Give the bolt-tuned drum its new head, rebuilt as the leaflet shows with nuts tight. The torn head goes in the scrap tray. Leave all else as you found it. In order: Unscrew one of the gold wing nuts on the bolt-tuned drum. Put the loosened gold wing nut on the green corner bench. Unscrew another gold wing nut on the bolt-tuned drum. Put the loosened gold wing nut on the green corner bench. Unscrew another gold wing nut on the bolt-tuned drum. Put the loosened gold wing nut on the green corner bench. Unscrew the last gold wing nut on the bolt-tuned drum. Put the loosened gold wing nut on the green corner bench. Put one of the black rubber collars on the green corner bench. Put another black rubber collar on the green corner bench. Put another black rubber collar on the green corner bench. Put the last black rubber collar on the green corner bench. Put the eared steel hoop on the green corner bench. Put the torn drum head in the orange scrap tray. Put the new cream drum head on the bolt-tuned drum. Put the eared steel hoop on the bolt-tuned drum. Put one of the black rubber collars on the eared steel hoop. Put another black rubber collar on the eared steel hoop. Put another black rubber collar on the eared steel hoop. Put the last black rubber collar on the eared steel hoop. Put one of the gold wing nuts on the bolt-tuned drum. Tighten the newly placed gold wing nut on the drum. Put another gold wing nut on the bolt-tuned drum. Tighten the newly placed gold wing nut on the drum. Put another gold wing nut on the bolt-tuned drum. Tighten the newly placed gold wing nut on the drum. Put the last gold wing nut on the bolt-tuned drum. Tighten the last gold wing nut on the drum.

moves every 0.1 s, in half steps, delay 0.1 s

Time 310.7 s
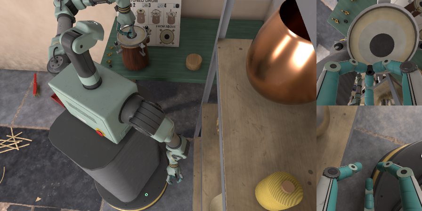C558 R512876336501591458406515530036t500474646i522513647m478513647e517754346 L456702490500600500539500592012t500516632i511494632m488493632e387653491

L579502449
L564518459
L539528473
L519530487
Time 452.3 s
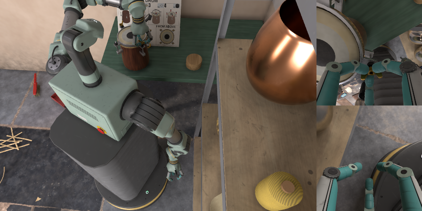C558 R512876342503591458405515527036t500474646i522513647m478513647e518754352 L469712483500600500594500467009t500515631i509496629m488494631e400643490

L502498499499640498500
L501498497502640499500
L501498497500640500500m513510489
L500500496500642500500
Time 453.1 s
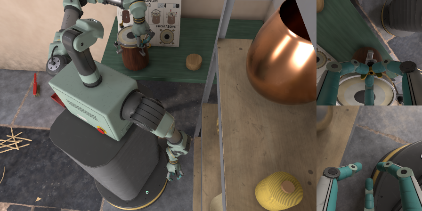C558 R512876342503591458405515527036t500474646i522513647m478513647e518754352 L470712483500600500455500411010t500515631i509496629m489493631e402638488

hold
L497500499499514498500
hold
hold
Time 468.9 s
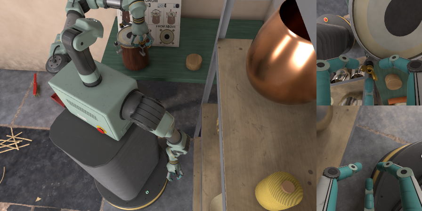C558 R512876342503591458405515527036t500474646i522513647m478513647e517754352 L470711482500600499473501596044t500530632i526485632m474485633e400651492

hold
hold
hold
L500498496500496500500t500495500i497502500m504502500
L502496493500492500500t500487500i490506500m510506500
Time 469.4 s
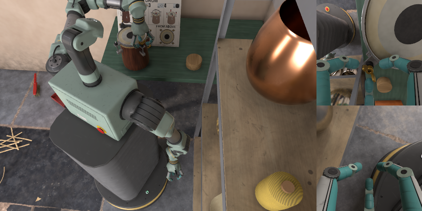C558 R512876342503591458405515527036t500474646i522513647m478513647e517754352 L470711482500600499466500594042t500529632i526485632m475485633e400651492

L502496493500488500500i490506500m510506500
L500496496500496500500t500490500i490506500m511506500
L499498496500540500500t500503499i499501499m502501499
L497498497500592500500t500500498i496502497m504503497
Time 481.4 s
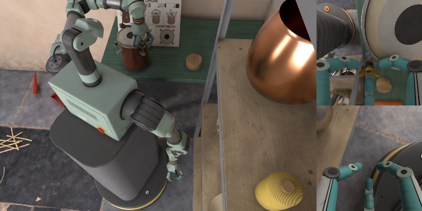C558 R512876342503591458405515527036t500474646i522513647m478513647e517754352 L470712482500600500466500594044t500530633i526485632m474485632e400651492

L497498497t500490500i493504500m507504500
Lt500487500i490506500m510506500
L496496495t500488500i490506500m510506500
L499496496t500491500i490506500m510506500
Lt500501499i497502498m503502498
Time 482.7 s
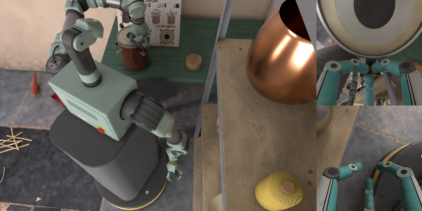C558 R512876342503591458405515527036t500474646i522513647m478513647e517754352 L469712482499600499552501586010t500514631i511496629m488493631e400647491

L500498500502628499500t500490492i487504491m516509487
L502498499502630499500t500491492i488504492m515509488
L502498499500630500500i488503493m515508489
L501498497500630500500t500491493i489503493
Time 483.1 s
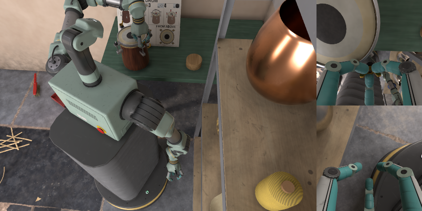C558 R512876342503591458405515527036t500474646i522513647m478513647e517754352 L469712483499600500597501525010t500514631i510496629m488493631e401644490

L501498497500628500500t500492493
L501498497500620500500
L500498496500612500500i489502494m514508489
L500498496499606498500
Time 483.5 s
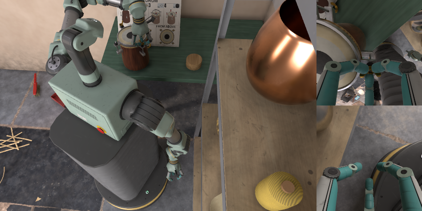C558 R512876342503591458405515527036t500474646i522513647m478513647e517754352 L470712483499600501588501452010t500514631i510496629m488493631e401641489

L500498496499604498500
L500498496499604498500
L500498496500604500500
L500498494500604500500
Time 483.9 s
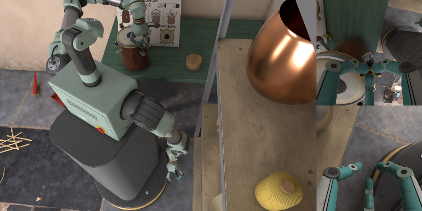C558 R512876342503591458405515527036t500474646i522513647m478513647e517754352 L470712483500600501542500409010t500514631i510496629m487493631e401640489

L498498494500604500500
L498496494500604500500
L498496494500598500500
L499496496500570500500
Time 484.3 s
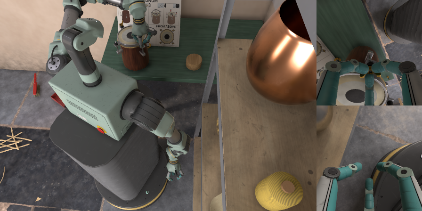C558 R512876342503591458405515527036t500474646i522513647m478513647e517754352 L470712483500600501481501402010t500514631i510496629m487493631e402638488

hold
Li490501495
hold
hold
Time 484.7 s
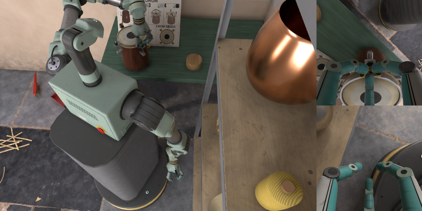C558 R512876342503591458405515527036t500474646i522513647m478513647e517754352 L470712482500600501459501409010t500514631i510496629m487493631e402638488

L497496497498528501500
L497496497498554501500
L497496497500552500500
L497496497500530500500
hold
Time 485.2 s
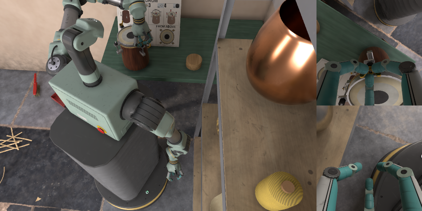C558 R512876342503591458405515527036t500474646i522513647m478513647e517754352 L470712482500600501438501421010t500514631i510496629m487493631e401637488

hold
hold
L497496497500528500500i490500496
L497496497500552500500
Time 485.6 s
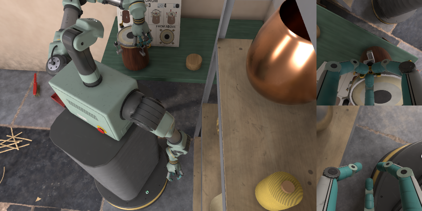C558 R512876342503591458405515527036t500474646i522513647m478513647e517754352 L470712482500600500435501424010t500514631i510495629m487493631e401637488

L497496497500552500500
hold
hold
Li491500496m514507490
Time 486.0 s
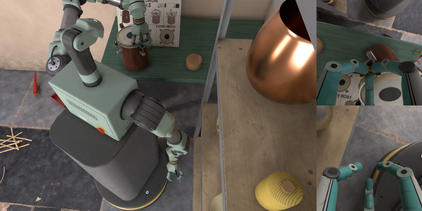C558 R512876342503591458405515527036t500474646i522513647m478513647e517754352 L470712482501600501419501441010t500514631i510495629m487493631e401637488

Li491499496
Lt500494495i494501498m511506493
Lt500498498i498500499m504502498
Lt500501500i501500500m499500500
Lt500502500i502499500m498499500
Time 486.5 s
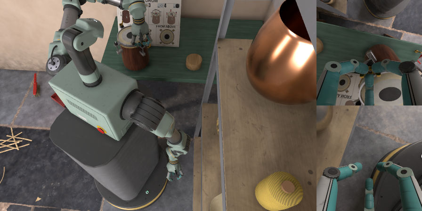C558 R512876342503591458405515527036t500474646i522513647m478513647e517754352 L470712482500600500419501441012t500515632i510495629m486492631e401637488

L497498499t500504500i503498500m497499500
Lt500505500i504498500m497498500
Lt500514502i511493502m489494501
Lt500515501i512492503m490494501
Lt500509500i510493502
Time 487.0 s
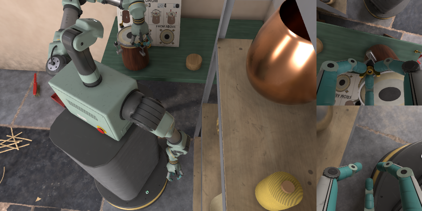C558 R512876342503591458405515527036t500474646i522513647m478513647e517754352 L470712482500600500419501441029t500525633i517491630m480489632e401637488

Lt500503500i506496501
Lt500499500i503498501
Lm499499500
hold
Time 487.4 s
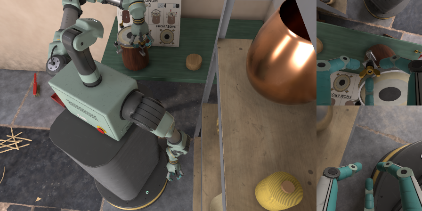C558 R512876342503591458405515527036t500474646i522513647m478513647e517754352 L470712482500600500419501441043t500530633i525485633m474485633e401637488

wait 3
L499498498500494500500
L499498498500456500500
L499498498500412500500
L499498498500378500500
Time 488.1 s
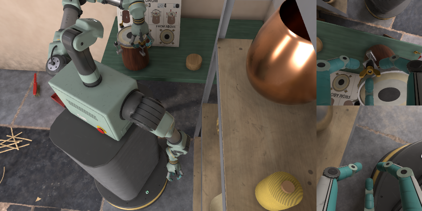C558 R512876342503591458405515527036t500474646i522513647m478513647e517754352 L470712482500600500428500431043t500530633i525485633m474485633e402637488

L497498499500368500500
L497498499499366498500
L497496499500364500500
L499496496500364500500
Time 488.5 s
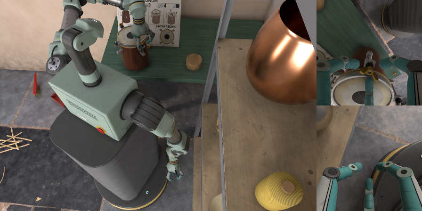C558 R512876342503591458405515527036t500474646i522513647m478513647e517754352 L470712482500600500498500400043t500530633i525485633m474485633e401640489

L499498498500364500500e504504500
L499498498502366499500
L497498499502366499500
L499496496500366500500
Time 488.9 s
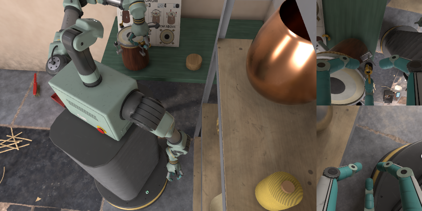C558 R512876342503591458405515527036t500474646i522513647m478513647e518754352 L470712482500600501571500430043t500530633i525485633m474485633e401640489

L499498496500366500500
L499498498500366500500
L498498501500366500500
L497498499500364500500
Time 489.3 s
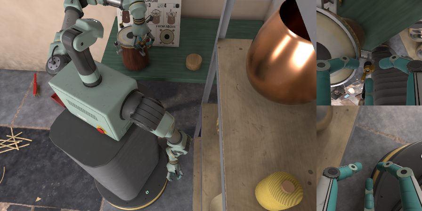C558 R512876342503591458405515527036t500474646i522513647m478513647e518754352 L470712482499600500600501503043t500530633i525485633m474485633e401643490

L497498499500372500500
L499498498500410500500
L499498498500454500500
hold
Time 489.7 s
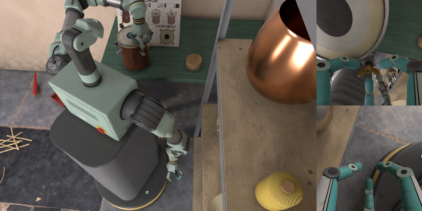C558 R512876342503591458405515527036t500474646i522513647m478513647e518754352 L470712482499600500575501566043t500530633i525485633m474485633e401645490

hold
hold
L496498500t500490500i493504500m507504500
L494498500502502499500t500487500i490506500m510506500
Lt500488500i490506500m510506500
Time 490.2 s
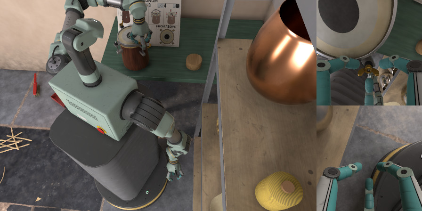C558 R512876342503591458405515527036t500474646i522513647m478513647e518754352 L470712482499600500574501568036t500525633i523487633m477487633e401645490

L496498500t500491500i490506500m510506500
Lt500500498i495503497m505503497
L497498499500502500500t500496494i489506491m511506491
Lt500495493i489506489m510506490
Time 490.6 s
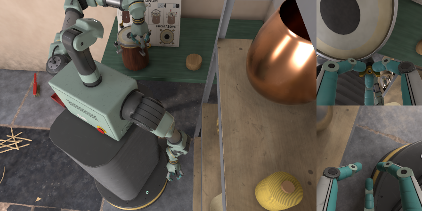C558 R512876342503591458405515527036t500474646i522513647m478513647e518754352 L469712483500600500574500567015t500516632i513493632m487492632e400645491

L499496498500508500500t500494495i490505492
L499494498500532500500t500494496i490505492m510506492
L499494498500558500500t500490495i486506491m514508491
L501494497500576500500
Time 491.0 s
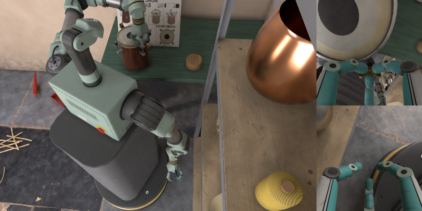C558 R512876342503591458405515527036t500474646i522513647m478513647e518754352 L469712483499600500581500559011t500515630i511495629m488494629e400645490

L501494497500578500500i487507491
L501494497500556500500
Lt500490493i486507488m516508488
Lt500489493i485508487m517509487
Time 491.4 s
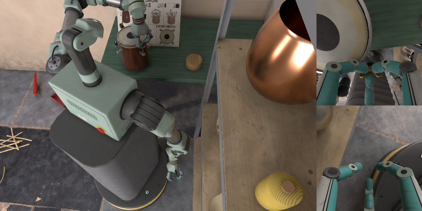C558 R512876342503591458405515527036t500474646i522513647m478513647e518754352 L469712483500600500598500522010t500514631i510495631m488493630e400643490

Lt500489492i485508486m517509486
Li485508487m517509487
L499496496502506499500t500490493i486507488m516508488
L499496498502530499500
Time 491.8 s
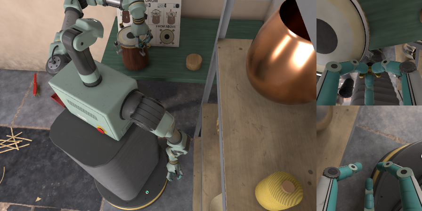C558 R512876342503591458405515527036t500474646i522513647m478513647e518754352 L469712483500600500598500520010t500514631i510495631m488493630e400643490

L501496497500552500500t500491494i487507489m515508489
L501496497500548500500t500493495i489506491m513507491
L501496497500528500500t500495497i492504494m510505494
Lt500494496i490505492m511506493
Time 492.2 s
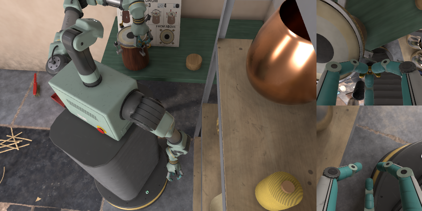C558 R512876342503591458405515527036t500474646i522513647m478513647e518754352 L469712483500600500600500495010t500514631i510495631m488493631e401643490

L499496496t500493495i489506491m513507491
Lt500492494i488506489m514507490
hold
L499496496500504500500t500494496i490505492m511506493
L500496496500528500500i491504492m511505493
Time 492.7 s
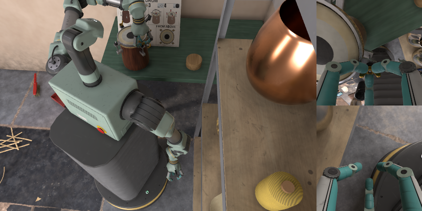C558 R512876342503591458405515527036t500474646i522513647m478513647e518754352 L469712483500600500600500494010t500514631i510495631m488493631e400643490

L501496497502552499500t500493495i489505491m512506492
L501496497502550499500t500492494i488506489m514507490
hold
Lt500494495i490505491m512506492
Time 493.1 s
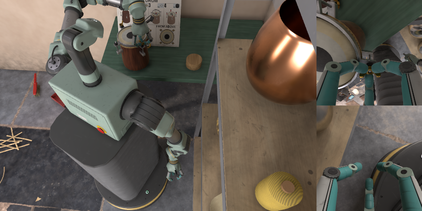C558 R512876342503591458405515527036t500474646i522513647m478513647e518754352 L470712483500600500596500470010t500514631i510495631m488493631e401642490

Lt500493495i488506490m513507491
Lt500492494i488506489m514507490
L499496496500506500500i487506489
L499496496500530500500
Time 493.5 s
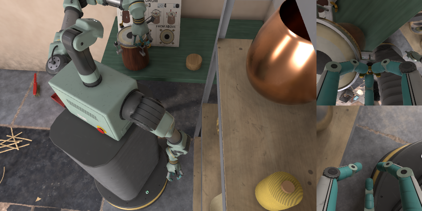C558 R512876342503591458405515527036t500474646i522513647m478513647e518754352 L470712483500600500595500468010t500514631i510495631m488493631e401642489

L500496496500552500500
L500496496500548500500
L499496496502528499500t500493495i489505490m513506491
Lt500492494i487506489m514507490
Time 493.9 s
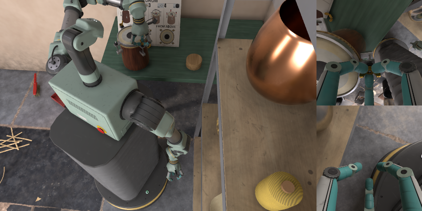C558 R512876342503591458405515527036t500474646i522513647m478513647e518754352 L470712483500600500584500446010t500514631i510495631m488493631e401641489

hold
hold
L499496496500528500500
L500496496500552500500
L500496496500552500500
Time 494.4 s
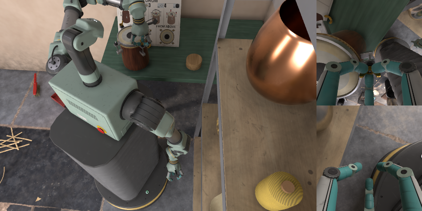C558 R512876342503591458405515527036t500474646i522513647m478513647e518754352 L470712483500600501579501439010t500514631i510495631m488493631e401641489

hold
L499496496499510498500
hold
hold
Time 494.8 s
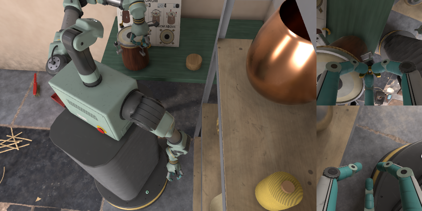C558 R512876342503591458405515527036t500474646i522513647m478513647e518754352 L470712483500600500566500425010t500514631i510495631m488493631e401640489

L499496496500528500500
L500496496500552500500
L500496496500552500500
hold
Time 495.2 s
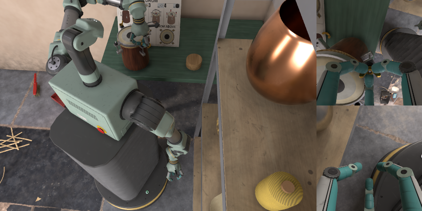C558 R512876342503591458405515527036t500474646i522513647m478513647e518754352 L470712483500600500552500414010t500514631i510494631m488493631e401640489

hold
hold
hold
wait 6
L499496496500528500500
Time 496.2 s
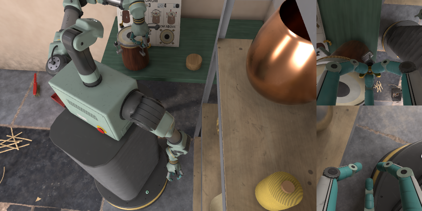C558 R512876342503591458405515527036t500474646i522513647m478513647e518754352 L470712483500600500545500411010t500514631i510494631m488493631e401640489

L499496496500554500500
L500496496500552500500
hold
hold
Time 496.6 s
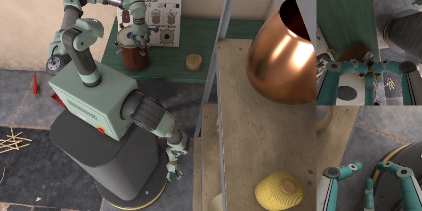C558 R512876342503591458405515527036t500474646i522513647m478513647e518754352 L470712483500600500521500402010t500514631i510494631m488493631e402639489

hold
L499494496501500497500
hold
hold
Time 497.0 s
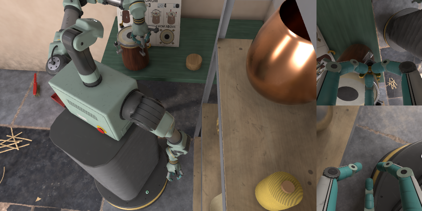C558 R512876342503591458405515527036t500474646i522513647m478513647e518754352 L470712483500600500520500402010t500514631i510494631m488493631e401639489

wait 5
Lt499493495m514506491
hold
hold
L499496496500528500500
L500496496500552500500
L500496496500552500500
